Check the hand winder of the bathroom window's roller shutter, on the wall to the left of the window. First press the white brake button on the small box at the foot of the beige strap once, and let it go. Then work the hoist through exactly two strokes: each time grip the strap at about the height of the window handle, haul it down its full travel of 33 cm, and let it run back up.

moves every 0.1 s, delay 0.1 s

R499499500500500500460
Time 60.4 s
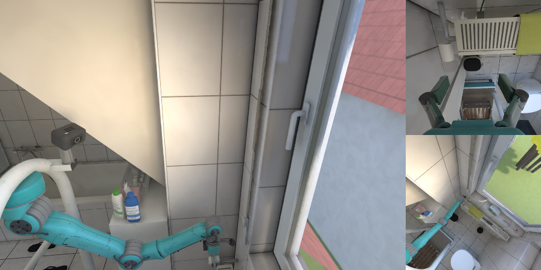C525 R511761442500600500509500400096

R500495500500500497460
R501490500501500494460
R503485501501500489500
R504480501502500484500
R505475501502500482460
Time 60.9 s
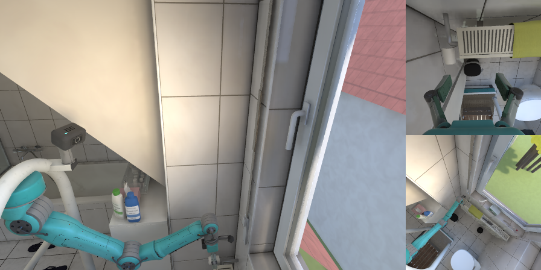C525 R512757443513599501509500400080

R506475500502500482460
R506475501502500481460
R506475501502500481465
R506475501502500481500
R505474501502500481500
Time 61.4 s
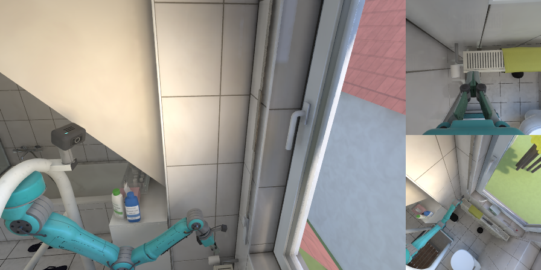C525 R516743443546588504509500400000

R505474501502500481500
R505474501502500481500
R506474501502500481500
R505475500502500481500
R505474500502500481500
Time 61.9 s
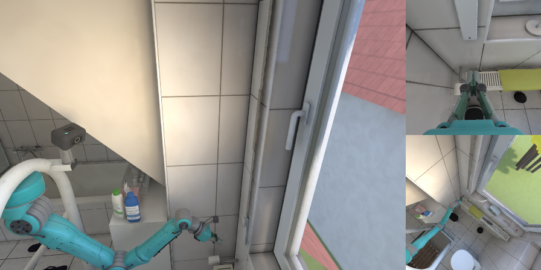C525 R519729444575566507509500400000

R505474501502500481500
R505473501502500480500
R504474501502500480500
R504474501502500481500
R505475500502500481500
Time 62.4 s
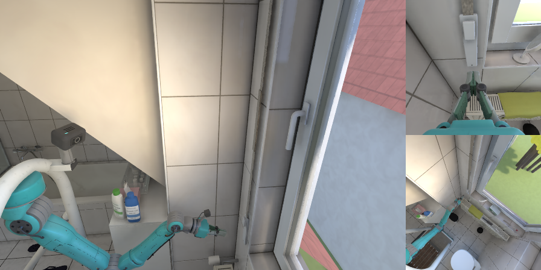C525 R522715444593535509509500400000

R505474500502500481500
R504475500502500481500
R503479500502500484500
R502485500502500489500
R500490500501500494500
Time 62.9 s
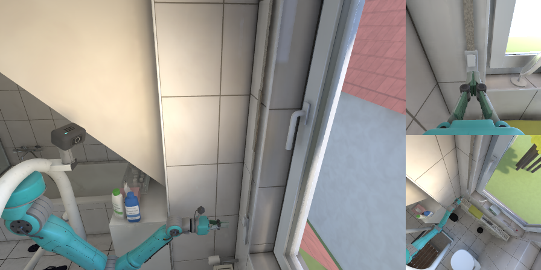C525 R525703445599504509509500400000

R499496500500500497500
hold
hold
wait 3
R499498500
R499497499
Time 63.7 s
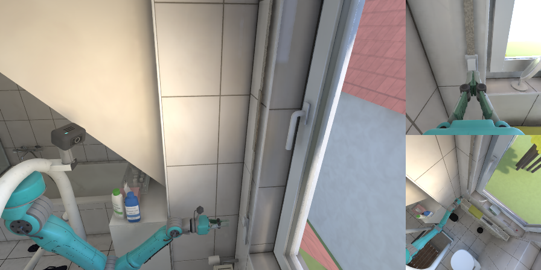C525 R525701445600500509509500400000

hold
hold
R500499501
R507500502
R516501504
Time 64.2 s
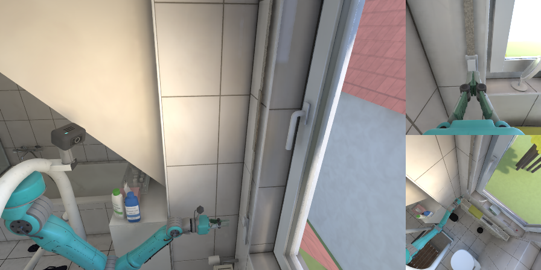C525 R526701445600500509509500400000

R525501505
R530502506
R526501505
R518500504
R511500502
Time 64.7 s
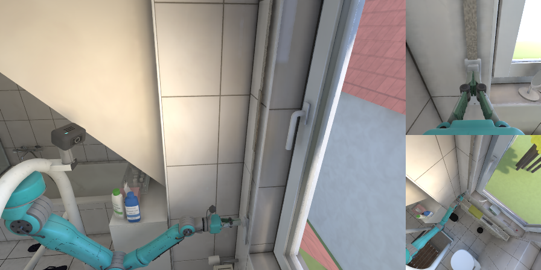C525 R540703447600500509509500400000

R507499501
R505499500
R505498500
hold
hold
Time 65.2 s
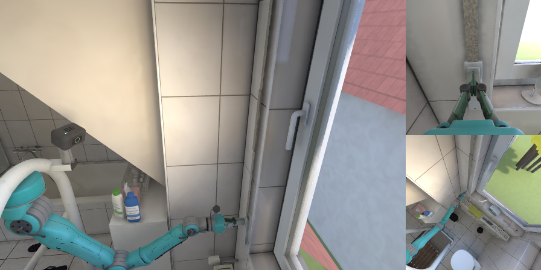C525 R543703448600500509509500400000

R495498499
R487496498500500500534
R484483498
R485468498
R491455499
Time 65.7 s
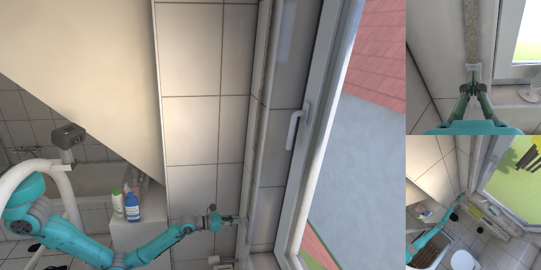C525 R538698447600500509509500400005

R497448500
R500444500
R501445500
R501445500
R501445500
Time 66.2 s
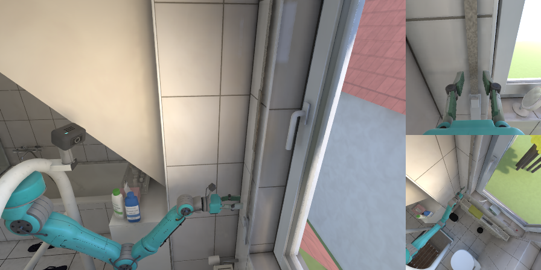C525 R538670447600500509509500400040

R501445500
R501445500
R501446500
R501446500
R501445500
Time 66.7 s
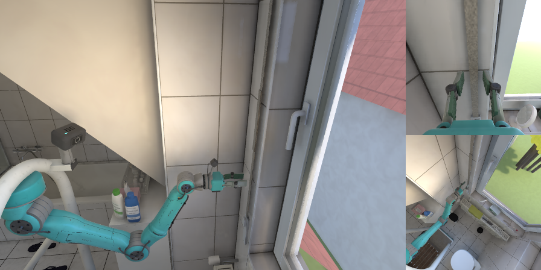C525 R539641448600500509509500400040

R502445500
R501445500
R501445499
R502445499
R503446500
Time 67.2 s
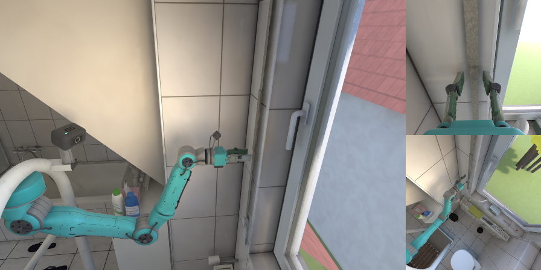C525 R541611448600500509509500400040

R503447500
R503449500
R504456500
R504465500
R503475500
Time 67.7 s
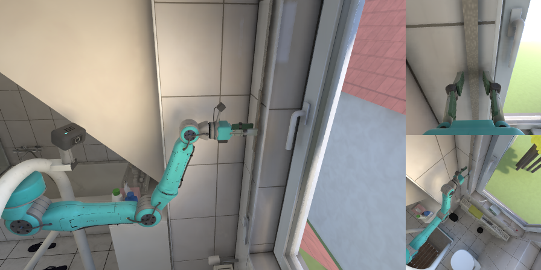C525 R544586448600500509509500400040

R501483500
R500491500
hold
hold
hold
hold
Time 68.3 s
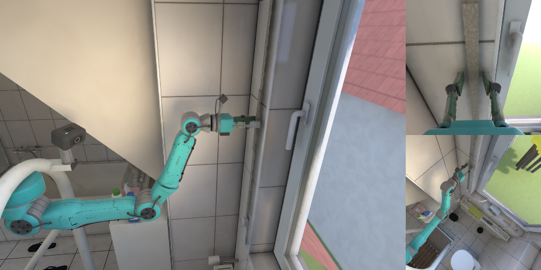C525 R545579448600500509509500400040

R498498499
hold
hold
R498498500
hold
hold
R498499500500500500478
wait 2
R499498499
hold
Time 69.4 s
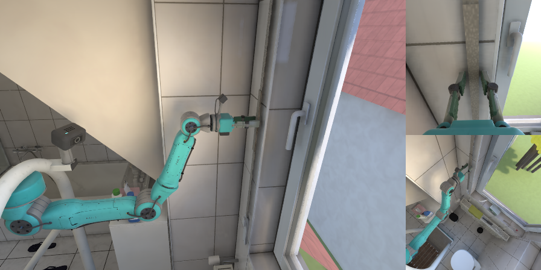C525 R545579448600500509509500400024

hold
hold
R499498500500500500495
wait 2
R498506500
R497515500
R497527500
R498536500500500500490
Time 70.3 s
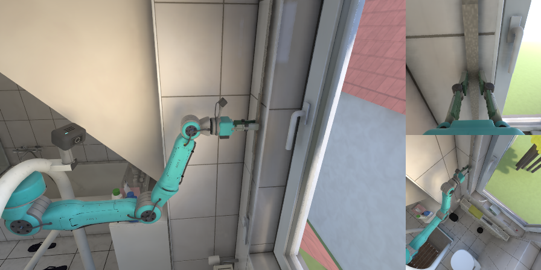C525 R545582448600500509509500400021

R498544500
R498549500
R498551500
R498551500
R498552500
